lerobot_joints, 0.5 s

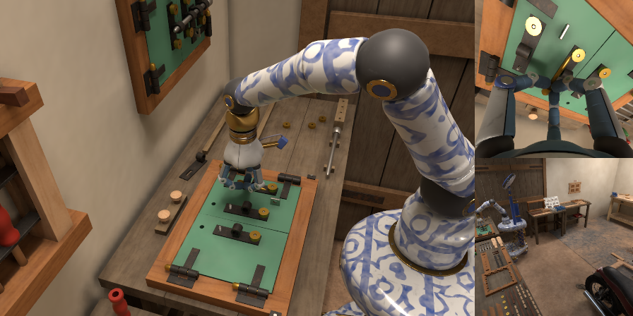R joints -39 31 -54 109 30 57 -120, 475 -23 890, -4 1 -100, -1 100 1, 5, tips 0 -14 132, 3 3 131, -11 7 131. Torso joints 464. Base. Camera 273 645 1557, 24 -73 -64, -95 -30 -1
{"j1.pos": -38.5, "j2.pos": 31.2, "j3.pos": -53.5, "j4.pos": 109.4, "j5.pos": 29.7, "j6.pos": 57.0, "j7.pos": -119.7, "grip.pos": 3, "thumb_x.pos": 0.0, "thumb_y.pos": -14.2, "thumb_z.pos": 132.1, "index_x.pos": 2.8, "index_y.pos": 3.1, "index_z.pos": 130.8, "middle_x.pos": -10.7, "middle_y.pos": 6.6, "middle_z.pos": 130.7, "t1.pos": 464.1, "forward.pos": 0.0, "left.pos": 0.0, "turn_left.pos": 0.0}

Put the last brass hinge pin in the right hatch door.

{"j1.pos": -23.9, "j2.pos": 35.1, "j3.pos": -51.9, "j4.pos": 105.7, "j5.pos": 31.0, "j6.pos": 57.8, "j7.pos": -131.3, "grip.pos": 0, "thumb_x.pos": 0.0, "thumb_y.pos": -11.9, "thumb_z.pos": 130.0, "index_x.pos": 1.2, "index_y.pos": 1.1, "index_z.pos": 129.4, "middle_x.pos": -9.8, "middle_y.pos": 5.5, "middle_z.pos": 129.6, "t1.pos": 463.1, "forward.pos": 0.0, "left.pos": -0.1, "turn_left.pos": 0.0}
